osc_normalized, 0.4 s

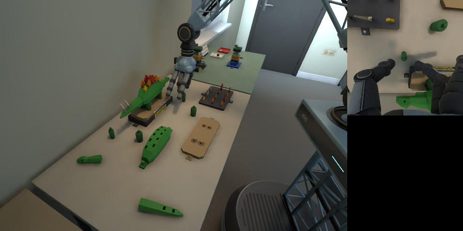R 623 -359 87, 1 4 -100, 35 94 4, 51, tips 0 -38 176, 30 125 157, 0 36 178, -30 125 157. Base. Camera 586 510 569, 8 -79 -61, -99 -12 2

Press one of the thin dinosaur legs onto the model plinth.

[-0.007, 0.001, -0.163, 0.011, -0.009, 0.000, 0.52, 0.000, 0.028, 0.001, 0.000, 0.000, 0.000, 0.000, -0.022, 0.006, 0.000, 0.000, 0.000, 0.000, 0.000, 0.000]
